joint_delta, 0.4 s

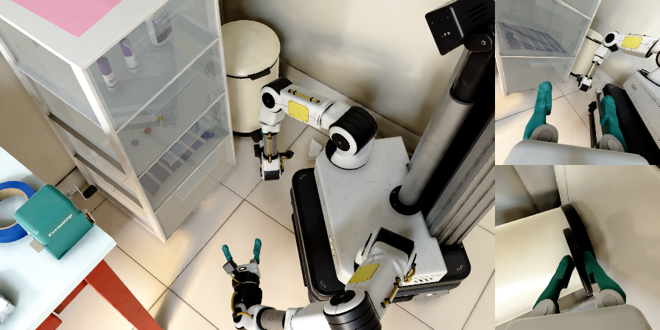R joints 51 96 15 99 40 -95 -92, 267 -476 42, -1 -96 -28, 0 28 -96, 10. L joints 54 49 45 119 -130 -63 -136, 399 70 348, -1 -98 -17, -99 -2 14, 72. Torso joints 11. Camera 398 540 1559, -3 -51 -86, -99 12 -4

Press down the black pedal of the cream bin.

R495503525516532479504490 L500501500500500500499500
